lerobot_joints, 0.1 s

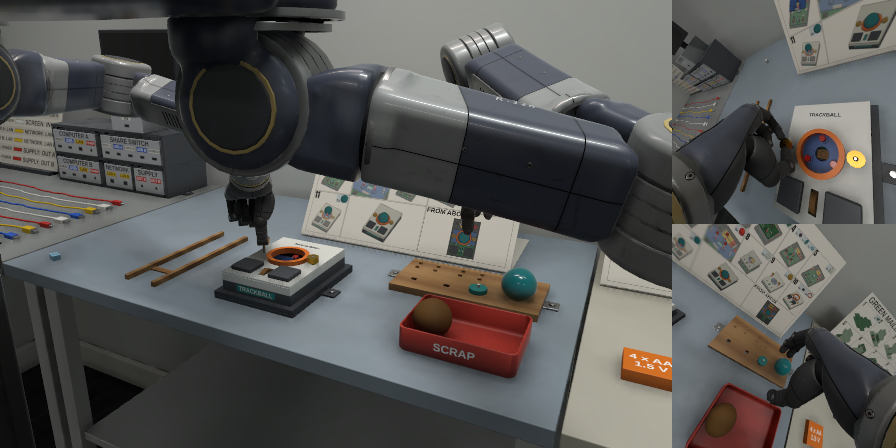R joints 78 81 -79 117 64 -74 38, 458 -294 152, 0 0 -100, 100 0 0, 63, tips 15 8 124, 24 85 125, 7 86 126, -10 40 66, -21 40 59. L joints 10 84 -100 105 54 -107 131, 423 46 62, 0 0 -100, -79 -61 0, 6, tips 18 -32 107, 18 -60 108, 7 -45 62, -10 -43 56, -22 -41 51. Torso joints 518. Base. Camera -270 -466 382, 83 45 -32, 48 -88 0
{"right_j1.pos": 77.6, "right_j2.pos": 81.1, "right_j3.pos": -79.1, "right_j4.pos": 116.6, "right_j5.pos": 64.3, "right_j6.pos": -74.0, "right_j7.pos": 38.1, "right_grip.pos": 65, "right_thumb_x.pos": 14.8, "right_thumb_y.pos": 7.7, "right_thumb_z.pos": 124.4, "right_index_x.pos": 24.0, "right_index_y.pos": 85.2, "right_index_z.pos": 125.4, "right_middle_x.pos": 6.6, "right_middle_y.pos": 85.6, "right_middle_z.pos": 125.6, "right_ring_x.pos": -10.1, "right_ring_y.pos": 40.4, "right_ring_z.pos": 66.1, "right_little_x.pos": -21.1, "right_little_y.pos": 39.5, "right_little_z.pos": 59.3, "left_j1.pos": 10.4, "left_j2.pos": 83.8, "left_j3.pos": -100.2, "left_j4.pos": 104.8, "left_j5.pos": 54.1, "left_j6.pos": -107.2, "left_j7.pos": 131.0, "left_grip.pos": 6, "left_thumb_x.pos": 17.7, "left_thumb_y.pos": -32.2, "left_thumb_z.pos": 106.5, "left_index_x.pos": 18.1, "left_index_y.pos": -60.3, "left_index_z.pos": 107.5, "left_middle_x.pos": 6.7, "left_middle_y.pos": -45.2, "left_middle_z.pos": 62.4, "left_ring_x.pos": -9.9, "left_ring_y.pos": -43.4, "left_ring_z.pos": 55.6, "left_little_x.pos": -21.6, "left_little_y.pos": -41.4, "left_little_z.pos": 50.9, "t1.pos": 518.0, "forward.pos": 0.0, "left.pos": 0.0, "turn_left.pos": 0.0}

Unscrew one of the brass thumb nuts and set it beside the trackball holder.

{"right_j1.pos": 77.6, "right_j2.pos": 81.1, "right_j3.pos": -79.2, "right_j4.pos": 116.7, "right_j5.pos": 64.2, "right_j6.pos": -74.0, "right_j7.pos": 38.1, "right_grip.pos": 65, "right_thumb_x.pos": 14.8, "right_thumb_y.pos": 7.8, "right_thumb_z.pos": 124.4, "right_index_x.pos": 23.9, "right_index_y.pos": 85.1, "right_index_z.pos": 125.4, "right_middle_x.pos": 6.7, "right_middle_y.pos": 86.2, "right_middle_z.pos": 125.5, "right_ring_x.pos": -10.2, "right_ring_y.pos": 40.4, "right_ring_z.pos": 65.7, "right_little_x.pos": -21.5, "right_little_y.pos": 39.5, "right_little_z.pos": 58.7, "left_j1.pos": 10.3, "left_j2.pos": 85.1, "left_j3.pos": -101.0, "left_j4.pos": 105.0, "left_j5.pos": 55.3, "left_j6.pos": -106.3, "left_j7.pos": 131.8, "left_grip.pos": 0, "left_thumb_x.pos": 17.9, "left_thumb_y.pos": -36.9, "left_thumb_z.pos": 104.1, "left_index_x.pos": 19.2, "left_index_y.pos": -55.2, "left_index_z.pos": 105.7, "left_middle_x.pos": 6.7, "left_middle_y.pos": -45.2, "left_middle_z.pos": 62.3, "left_ring_x.pos": -10.1, "left_ring_y.pos": -43.7, "left_ring_z.pos": 55.3, "left_little_x.pos": -21.2, "left_little_y.pos": -41.4, "left_little_z.pos": 50.9, "t1.pos": 519.0, "forward.pos": -0.2, "left.pos": 0.0, "turn_left.pos": 0.0}
